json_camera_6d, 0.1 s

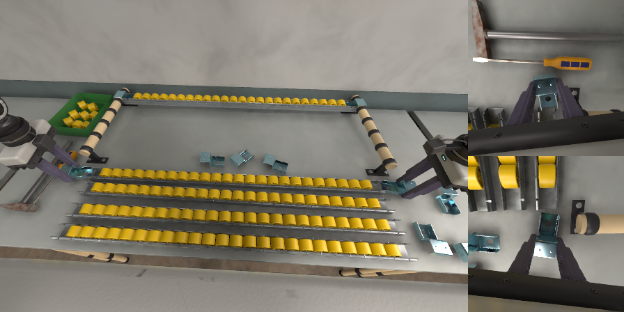R 513 95 548, 0 58 82, 21 -80 56, 40. L -517 50 580, 0 58 82, -10 -81 57, 40. Base. Head 3 54. Camera 524, 0 -58 -81
{"right": {"position": [0.513, 0.095, 0.548], "rotation": [-0.978, -0.168, 0.122, 0.208, -0.798, 0.565], "gripper": 0.040}, "left": {"position": [-0.517, 0.050, 0.580], "rotation": [-0.995, 0.084, -0.062, -0.104, -0.812, 0.574], "gripper": 0.040}, "base": [0.000, 0.000, 0.000], "head": [0.050, 0.949]}

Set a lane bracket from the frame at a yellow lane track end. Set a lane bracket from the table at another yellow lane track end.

{"right": {"position": [0.512, 0.095, 0.548], "rotation": [-0.978, -0.169, 0.122, 0.208, -0.799, 0.565], "gripper": 0.001}, "left": {"position": [-0.516, 0.050, 0.580], "rotation": [-0.995, 0.084, -0.061, -0.104, -0.812, 0.574], "gripper": 0.000}, "base": [0.000, 0.000, 0.000], "head": [0.052, 0.949]}
